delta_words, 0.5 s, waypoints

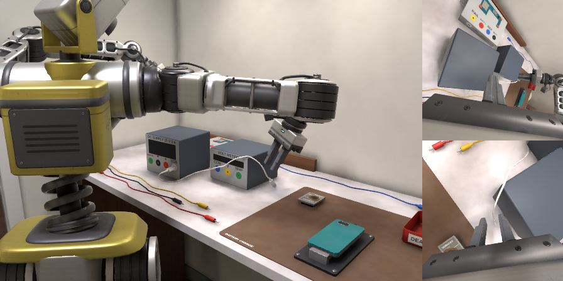R 179 346 1005, -41 91 7, -38 -24 89, 27. L -132 192 1185, 61 79 0, 71 -55 -43, 0. Base. Camera 435, 0 26 96, 100 0 0

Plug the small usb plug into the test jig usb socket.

R left 7 down 24 tipaway 7 cw 16 tipleft 21 B500500500
